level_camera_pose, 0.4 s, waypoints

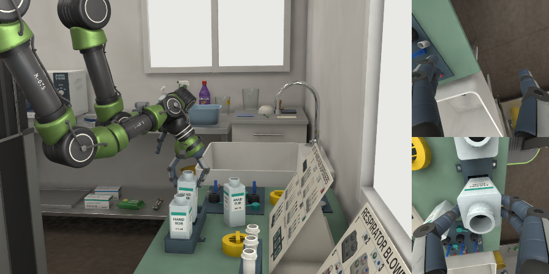R -64 420 1327, -7 100 7, -99 -8 13, 53, tips 0 -35 145, 12 35 146, -12 35 146. L -147 427 1746, 0 100 0, -82 0 57, 126, tips 0 75 145, 12 -74 147, -12 -74 147. Base. Camera 592, 0 20 98, 100 2 0
R484605582493600507401492513053t500500500i500500500m500500500 L463607687500600500418500557126t500500500i500500500m500500500 B500500500

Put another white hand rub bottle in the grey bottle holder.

R484607581493600507401492513038t500513498i500489498m500489498
